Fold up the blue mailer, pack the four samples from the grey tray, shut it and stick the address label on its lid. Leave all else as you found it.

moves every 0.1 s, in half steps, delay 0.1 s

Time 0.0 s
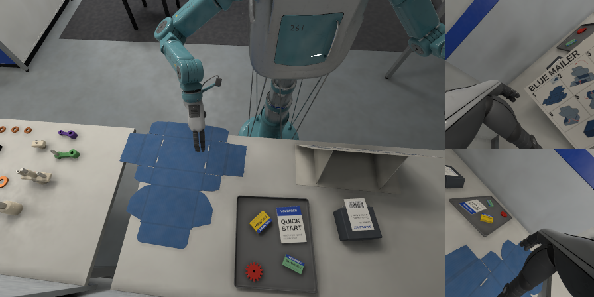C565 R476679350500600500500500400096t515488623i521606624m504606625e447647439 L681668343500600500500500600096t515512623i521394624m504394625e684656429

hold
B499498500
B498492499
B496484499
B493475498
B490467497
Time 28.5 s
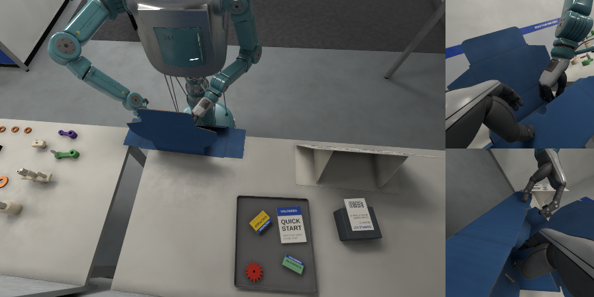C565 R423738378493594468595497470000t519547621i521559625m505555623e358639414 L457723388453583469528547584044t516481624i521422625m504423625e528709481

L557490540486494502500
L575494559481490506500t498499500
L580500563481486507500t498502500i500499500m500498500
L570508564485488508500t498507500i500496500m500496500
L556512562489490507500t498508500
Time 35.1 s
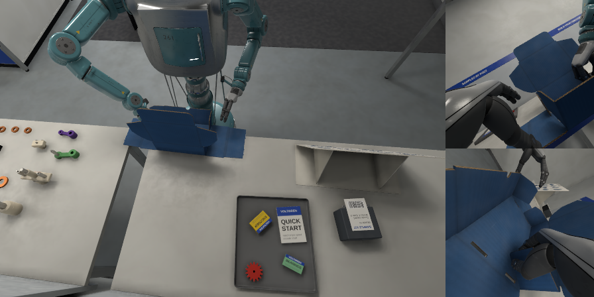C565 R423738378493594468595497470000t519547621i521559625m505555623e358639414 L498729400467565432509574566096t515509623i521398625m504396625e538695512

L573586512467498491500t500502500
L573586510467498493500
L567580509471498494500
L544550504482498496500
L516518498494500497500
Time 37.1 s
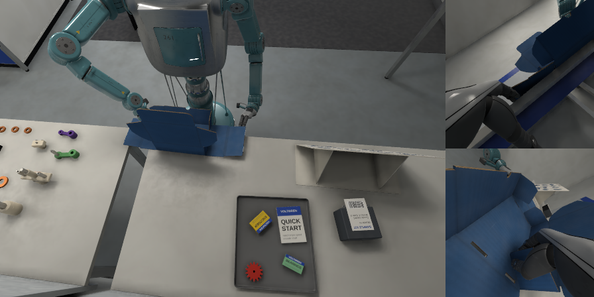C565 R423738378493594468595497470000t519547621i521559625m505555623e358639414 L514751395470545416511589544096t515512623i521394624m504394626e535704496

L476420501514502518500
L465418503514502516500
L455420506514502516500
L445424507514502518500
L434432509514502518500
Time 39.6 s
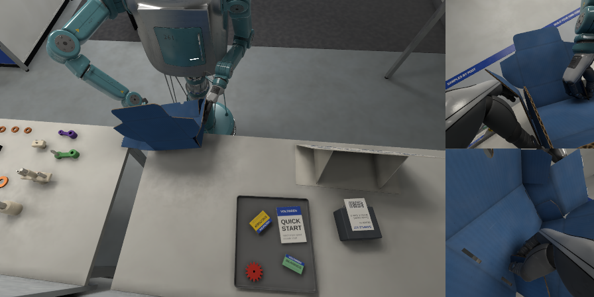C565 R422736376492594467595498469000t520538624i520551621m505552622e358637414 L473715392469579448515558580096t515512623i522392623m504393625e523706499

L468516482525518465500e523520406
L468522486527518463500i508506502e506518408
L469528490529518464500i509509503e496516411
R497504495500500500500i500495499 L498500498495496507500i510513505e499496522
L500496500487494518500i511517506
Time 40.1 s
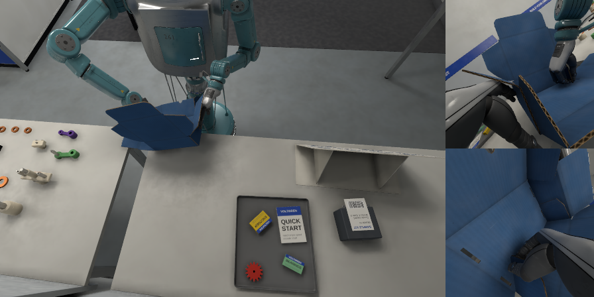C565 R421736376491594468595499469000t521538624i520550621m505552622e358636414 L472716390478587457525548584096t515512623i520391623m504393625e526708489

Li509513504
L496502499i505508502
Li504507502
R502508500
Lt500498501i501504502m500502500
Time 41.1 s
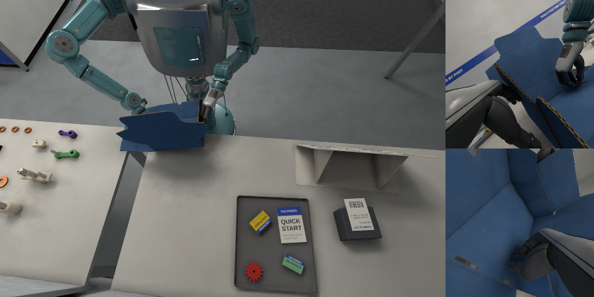C565 R421736375491594467595498469000t520541623i520554623m505552622e358637414 L475719391475583451521554581085t515504625i521405626m504402625e528706495

R502508498 L523532507493498505500t500495501i500501500m500503500
R502508500 L523534507491496505500t500490501i500505501m500504500
R502508500 L523534507491496505500t500490501i500506501
R502508498i499485493m500498500 L519534509489496505500t500492500m500503500
L519534511489496507500t500506499i501495499m500498500
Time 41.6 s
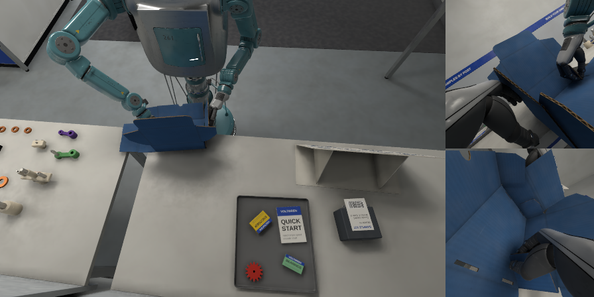C565 R422737375491594467595498469000t520541623i521554623m505553622e358637414 L480726392473579445516561578070t515494626i521410626m504407625e529703502

R502508498 L517534510489494507500i501493499
L519534511489494507500i501493499
R502512500 L524540517485492508500i500496499
R502514500 L533546525480490511500
R502514500t498519492i496484493 L535534527480492511500
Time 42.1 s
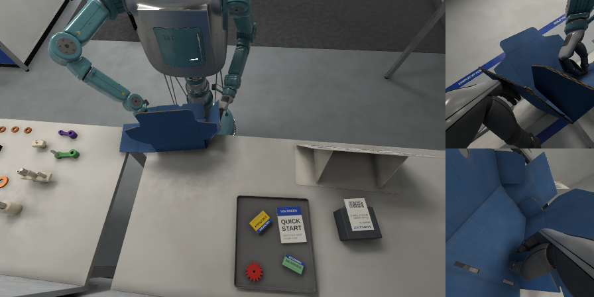C565 R422738375491594467595498469000t521541623i524554623m505551622e359639414 L486736396471567432506572569082t515501625i521403625m504405625e522701511

L534510519485494510500i500501500
L533496512487494506500
L533494512489494507500i500502501
L541498514487494508500
L550504515485492510500i500501500
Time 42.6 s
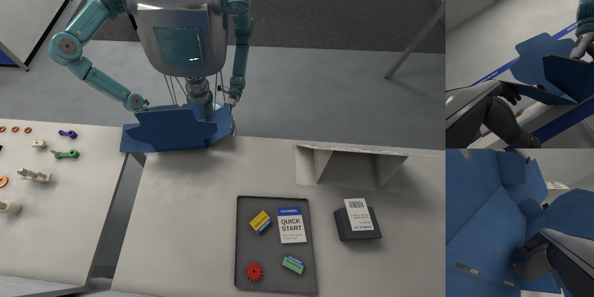C565 R423738376491594467595498469000t519541623i519553623m505551622e359639414 L494736400470557423497580560082t515501625i521404625m504405625e521699514

L539504509489494507500
hold
L502502498
hold
hold
Rt501519492i501484492m499500500
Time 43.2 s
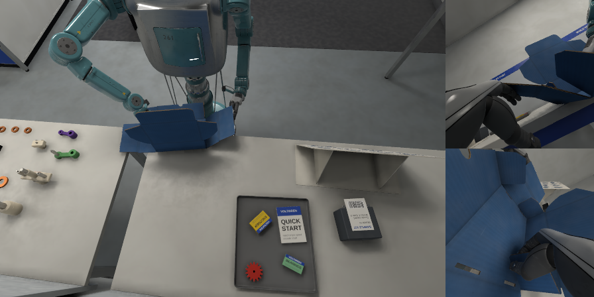C565 R423738376491594467595498469000t519540623i519553623m505551622e359639414 L501736402470550419493583555081t515501625i521405625m504405625e522698515

L500500498
hold
hold
R494514497 L480490513505500509500t500502500i500498500m500498500
R492518497 L458478527510502515500t500508499i500495501m500492500
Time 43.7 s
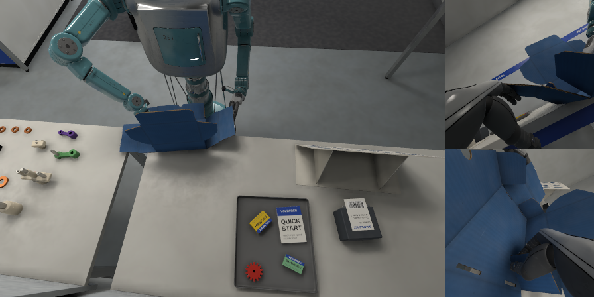C565 R423738376491594467595498469000t518541623i517553623m504552622e359639414 L499735403469551420491583556082t515502625i521405625m504405625e521698516

R492520497t503518493i503484492m501500500 L441466530513502520500t500511498i500490499m500489500
Rt501521490i503490495m501499499 L436460526515502522500i500492499
L432464525515502524500i500495498
L431474529515502524500i500496499
L440484526515502524500
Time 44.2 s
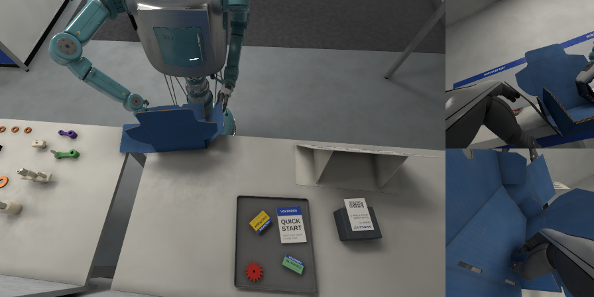C565 R422738376491594467595498469000t518543622i519555623m505553622e359639414 L484727411459553426478573565096t515512623i521395624m504394625e516692523

L449490519513502522500i501498499
L458496509510502517500
L468498498509502511500i501500500
L481500493505502507500i501501501
Li501502501
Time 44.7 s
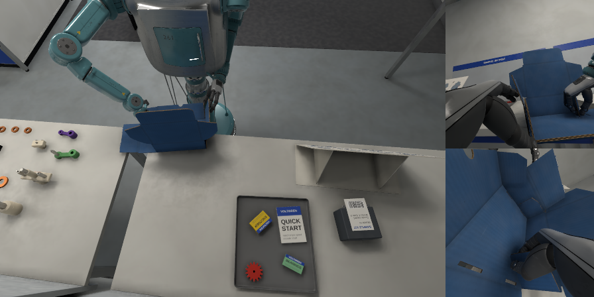C565 R422738376491594466595498469000t518543622i519555623m505553622e359639414 L472725414449553432467561572096t515512623i521392623m504394625e509690527

Li501502501
Li500503501
hold
L501498496
R494522497 L498484482509502495500
R494526497 L495468465513502492500
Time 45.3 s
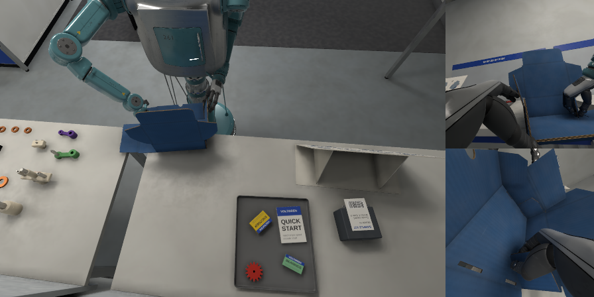C565 R422738376491594466595498469000t518543622i519555623m505553622e358639414 L472724413449555434468560574096t515513623i521395624m504394625e509690527

R492526497 L491462460510504489500i501501500
R492526497502500500500 L491466464500504488500
R494526497 L488472468494506487500t500499501i501501500
L486476470494508483500i501501500
L485484474498508482500t501497501i501502501
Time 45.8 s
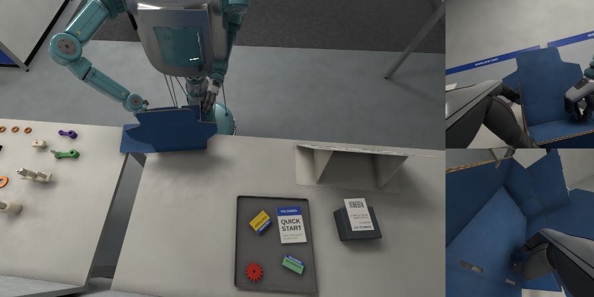C565 R422738376492594466595498469000t518543622i519556623m505553622e358640414 L470717406452561436477562575096t514515622i521397625m504394625e508693523

L485492478502510482500i501503501
L486496482504510482500t502496502i501504501
L486498482506510483500t502496502e520520470
L484502482515510480500t502496502i500502501
L483506479522512475500i500502501
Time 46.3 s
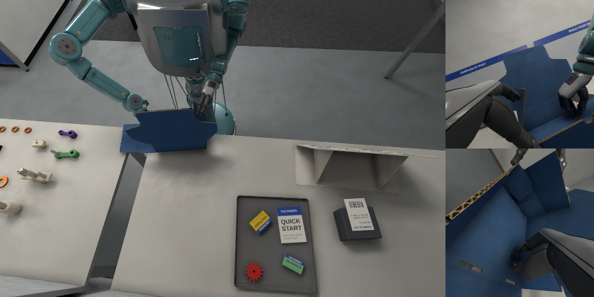C565 R422738376492594466595498469000t518543622i519556623m505553622e358640414 L467715401459572444496560580096t515513623i521402626m504394625e512700514

L481508479526512473500e513536433
L479508477526512471500i500502500e521538416
L485512480526508469500e523536406
L488514484526508469500t501496501i500499499e521530402
L489516488529506468500e516524397
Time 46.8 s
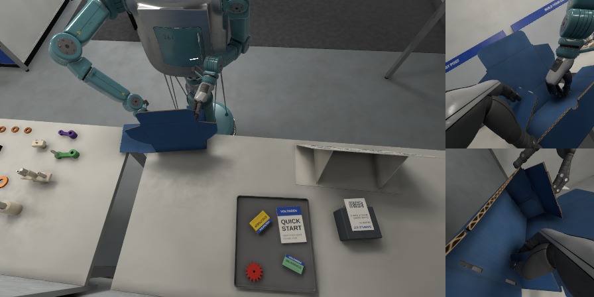C565 R422738376492594466595498469000t518543622i519556623m505553622e358640414 L463717398474589463515542590096t516512623i521404626m504394625e516707498

L489518488527506467500e513516393
L495518493520510470500i500502501e520508410
L502518502515516476500t500498501i500503502e522502438
L505518507511518477500t499499500i500503501e515498462
L505518509511520477500t499501500i500503501
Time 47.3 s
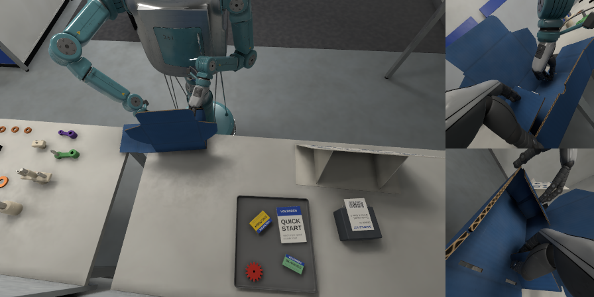C565 R422738375492594466595498469000t518543622i519556623m505553622e358640414 L463721399497598481534519592096t516509624i521400626m504394625e522710474

L507516505511526479500t499502499i500504500
L512514502510532483500t499503499i500499499
L514512498510536485500i500497499
L517510494510536487500i501495498
L515510490508536487500i501493498
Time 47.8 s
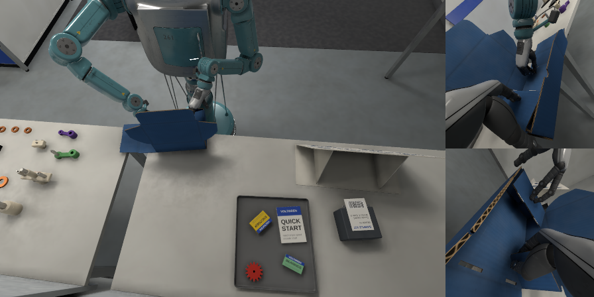C565 R422738375492594466595497469000t518543622i519556623m505553622e358640414 L467723400508599487560506580096t515512623i520402627m504393625e529708465

L516512484508536489500i501493497
L515512480505536491500i501493497
L515512478505536491500t500493501i501497499m500503500
L510512473503536490500t500490502i500501500m500508500
L505514464499536494500t500491501m500512500
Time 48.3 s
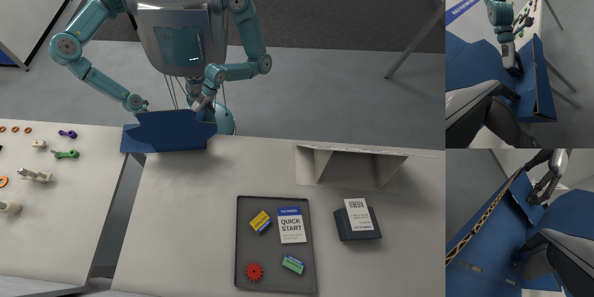C565 R422738375492594466595497469000t518543622i519556623m505553622e358640414 L470725397512598487581497558096t515509624i522399626m504394625e537704457

L501516460499534496500t500494500m500506500
L501514460499532496500i500497499m500501500
L500510472498522498500t500497501i500495499m500500501
Lt500495501i500497499m500501500
L501504494
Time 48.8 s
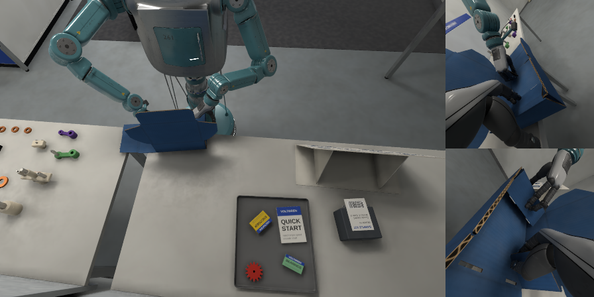C565 R422738375492594466595497469000t518543622i519556623m505553622e358640414 L471727390511598482594495535083t515500625i521401626m505402625e541699448

Lt500495500i499501500m500503500
Lt500497500
L501506490500504498500t500497500i500501500m500503500
L501510478498514498500t500498500i500501500m500503500
L500514468496524497500t500498500m500503500
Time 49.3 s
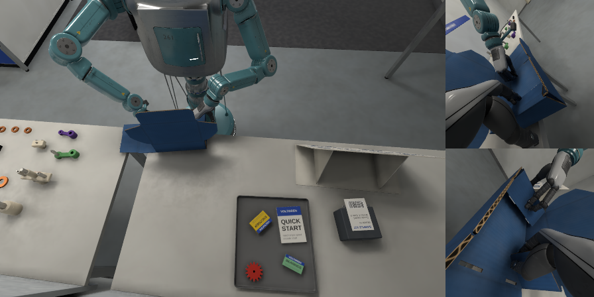C565 R422738375492594466595497469000t518543622i519556623m505553622e358640414 L471728388511598481595495531074t515494625i522405627m505405625e541699446

L499518464496528499500t500498500i499500499
L499518466496526499500m500502500
L500518472496518499500t500498500i500499499
L501518480498510500500i500499499m500502500
L500518486498508502500i500499499
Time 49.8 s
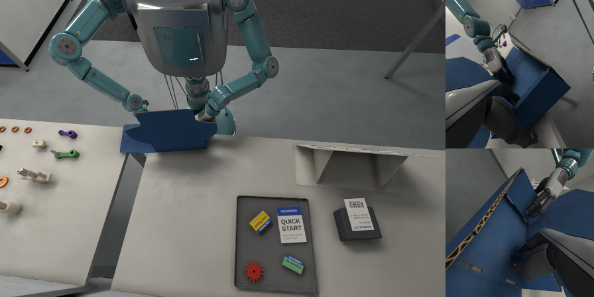C565 R422738375492594466595497469000t518543622i519556623m505553622e358640414 L470731381508597476599495513070t515492625i521408628m505407625e541696441

L500518486498508502500t500499500i500499498
L500518486498508500500t500499500m500501500
L500514486500506500500
L501510490500504502500t500497500i500501499m500502500
L501504494i500503500m500503500
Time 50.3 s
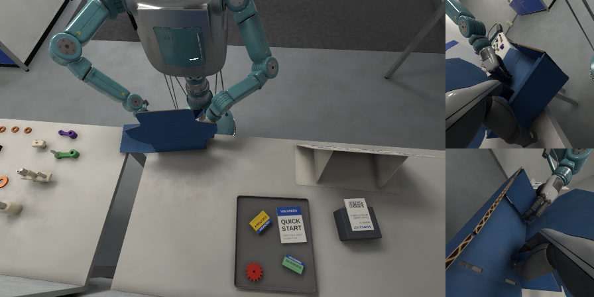C565 R422738375492594466595497469000t518543622i519556623m505553622e358640414 L470735379504597474600497506068t515491625i521406626m505409625e541696440

Lt500497499m500503500
L501500494t500497499i500504500m500504500
L503500494500500502500t500497500i500505500
Lt500497500i500505500m500505500
L503502496t500497500i500505500m500505500
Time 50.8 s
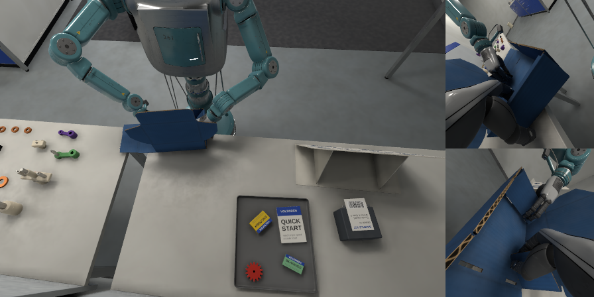C565 R422738375492594466595497469000t518543622i519556623m505553622e358640414 L471735378503596474600499506060t516486624i521409626m505412625e541696440

L503500496502500500500t500497500i500505500
L503500496502500502500t500497500i500505500m500505500
Lt500497500i500505500m500505500
L503502496t500497499i500505500m499505499
Lt500497499i500505500m499505499
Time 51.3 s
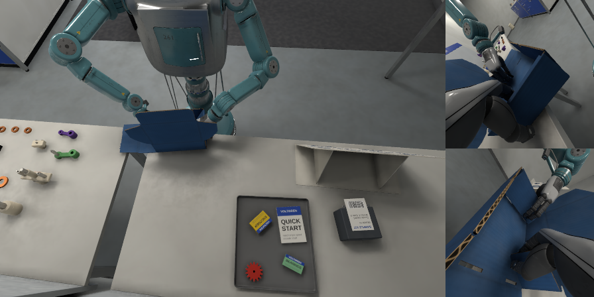C565 R422738375492594466595497469000t518543622i519556623m505553622e358640414 L471734378502597474600500506053t516482624i521414626m505416626e542695441

Lt500497500i500505500m500505500
L501500496t500497500m500505500
Li500504500
Lt500497500i500505500m500505500
hold
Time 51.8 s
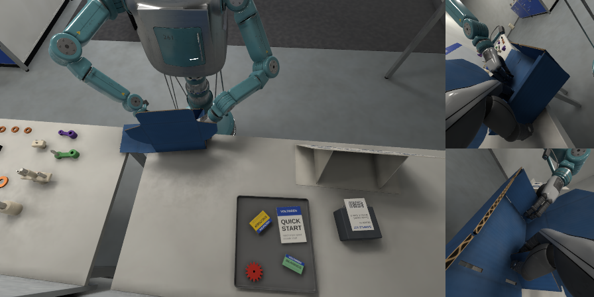C565 R422738375492594466595497469000t518543622i519556623m505553622e358640414 L471734378502597474600500506045t516478624i521417626m504419626e542695440

Lt500497500i500505500m500505500
Lt500497500m500505499
Li500505500m500505499
L501500496t500497499i500505499m500505499
Lm500505499
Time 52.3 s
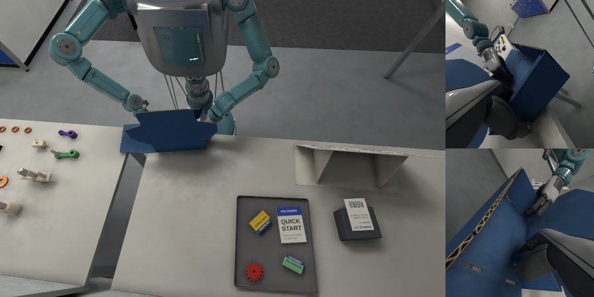C565 R422738375492594466595497469000t518543622i519556623m505553622e358640414 L471734378502597474600500506036t516474624i521422626m504424626e542695440

Lt500497499i499504499m500505499
hold
L500500498t500498500i500504500
Lt500497500i500504500m500504499
Lt500496500i500505500m500505499
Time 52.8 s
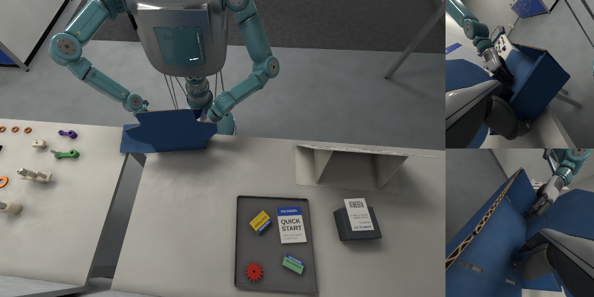C565 R422738375492594466595497469000t518543622i519556623m505553622e358640414 L471734378502597474600500506030t516471623i521425625m504426625e542695440

Lt500495499i500506499m500505499
Lt500494499i500507499m500506499
Lt500494499i500507499m500506499
Lt500493498i500506499
Lt500492498i500507499m500506499
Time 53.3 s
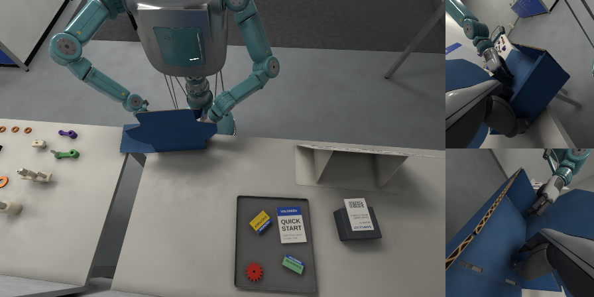C565 R422738375492594466595497469000t518543622i519556623m505553622e358640414 L471734378502597474600499506021t516466623i521430625m504431625e542695440

Lt501490497i500507499m500506499
Lt501489497i500508499
L501500496t501488496i499508498m500507498
L501498496t501486496i499509498
L501496496t501485495i499510497m501508498
Lt501484494i500511497
L498496498500500502500t502483494i500512497m501509497
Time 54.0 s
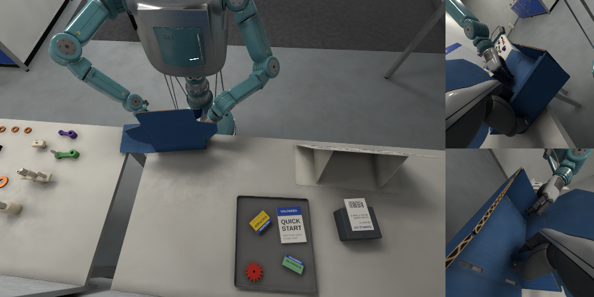C565 R422738375492594466595497469000t518543622i519556623m505553622e358640414 L471734378502597474600499506018t516465623i521431625m504432625e542695440

hold
Lt502481493i499512497m500509497
Lt502480492i499512497m500509497
Lt502479491i499512496m500509497
Lt502478491i500512496m500509497
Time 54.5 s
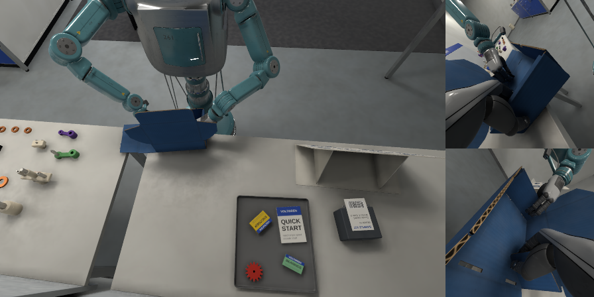C565 R422738375492594466595498469000t518543622i519556623m505553622e358640414 L471733378501597474600500506013t516464623i521435624m504436625e542695440

Lt502477490i500512496m500509497
Lt502476490
Lt503475489i499512496m500508497
L494498497t503475488m500508497
Lt503474488i500511496m500509497
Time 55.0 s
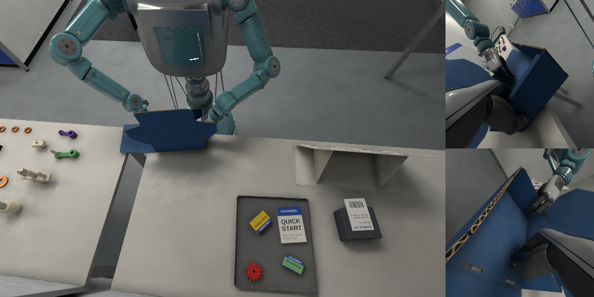C565 R422738375492594466595498469000t518543622i519556623m505553622e358640414 L472733378502597474600500506004t516460622i520441623m504440624e543695440

Lt503473487i500511496
Lt503472486i500512496m500509497
Lt503471485m501509496
Lt504470484i499513495
L492500499494502501500t503472485
L492502501482502502500t502477489i500508497m500507497
L493502505469502504500t502482492i500505498m500505497
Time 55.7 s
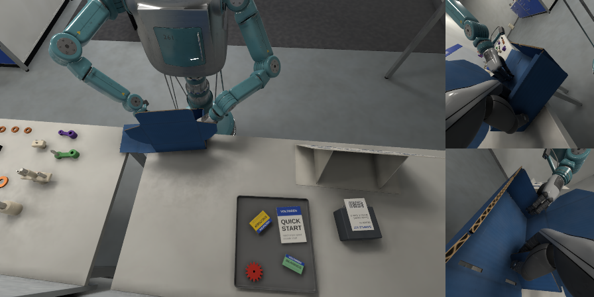C565 R422738375492594466595498469000t518543622i519556623m505553622e358640414 L472734378501595469600500505004t516460623i520441623m505441624e544695442

L493502505463504505500t501485494i500503499m500504498
L495502505461504505500t501487495i500501500
L495504505461504505500t500489496i500501500m500503499
L495506505461504505500t500490496i501500500
L495506503463504503500m500502499
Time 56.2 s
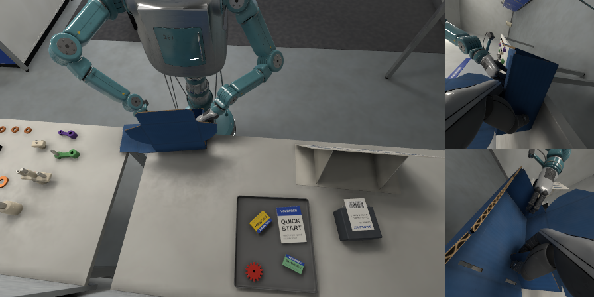C565 R422739375492594466595498469000t518543622i519556623m505553622e358640414 L472734378497579439600505501006t516461623i521440624m505440625e549698455

L495510503467504504500t500491497i500499500
L496514501
L498524502i499502499
L498532502t499490497m500501500
L498536502496502497500t499491497m500502500
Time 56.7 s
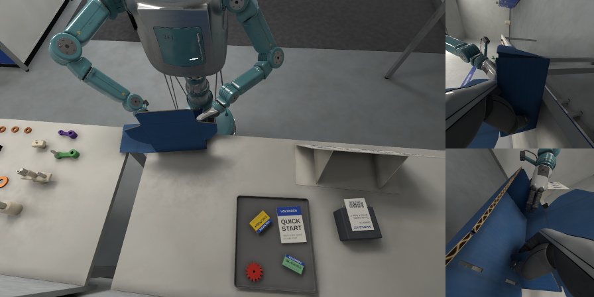C565 R422738375492594466595498469000t518543622i519556623m505553622e358640414 L472734378495571430600507500007t517463624i521441623m505441624e549698459

L498536502
L500534502m500501499
hold
hold
hold
R496514497 L498520502t502488496i500502500m500502500
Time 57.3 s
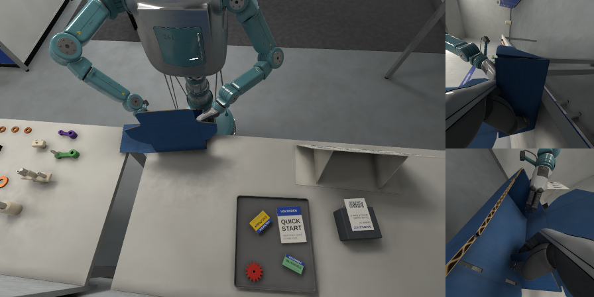C565 R422739375492594466595498469000t518543622i519556623m505553622e358640414 L471734378495572430600507500007t515463624i520442623m505442624e549699459

R498506498 L496512499t503480492i500507498m500504498
R500504498502504500500 L497510494490506499500t503478491i500508497m500505498
R502504498500508500500 L500510488492510499500t503477491i500509497m500506498
R506504499500510500500 L502510482492514499500
R508504499500512500500e502512500 L505510476494516501500
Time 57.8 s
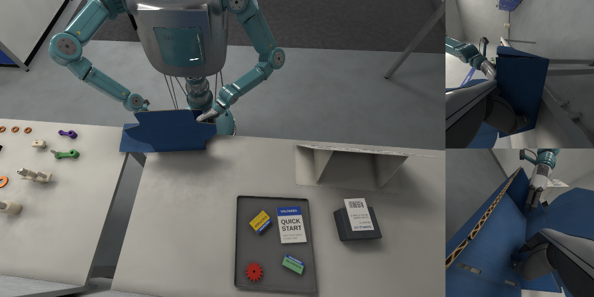C565 R422738375490594467594498465000t519543622i519556623m505553622e359639414 L471734377492571430600506495004t516462623i521443623m504442624e551696455

R508504499500514500500e500516502 L507512475494516501500t502478490m500506497
R508504501500514500500e500516502 L508512473494516501500
R508504499500512500500e502514500 L507512477494514499500
R506504499502510498500e498512502 L507512479496512499500
L506512487
